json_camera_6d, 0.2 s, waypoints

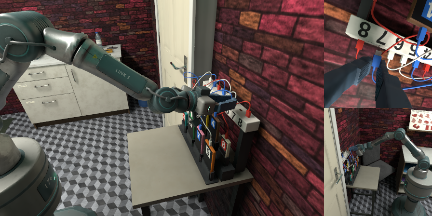R 231 -25 630, 93 -2 37, -34 -44 83, 14. Base. Camera 1360, -6 -85 -52
{"arm": {"position": [0.231, -0.025, 0.630], "rotation": [-0.143, 0.900, 0.412, -0.341, -0.435, 0.833], "gripper": 0.014}, "base": [0.000, 0.000, 0.000]}

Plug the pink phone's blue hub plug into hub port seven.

{"arm": {"position": [0.273, -0.027, 0.640], "rotation": [-0.153, 0.881, 0.447, -0.327, -0.472, 0.819], "gripper": 0.000}, "base": [0.000, 0.000, 0.000]}
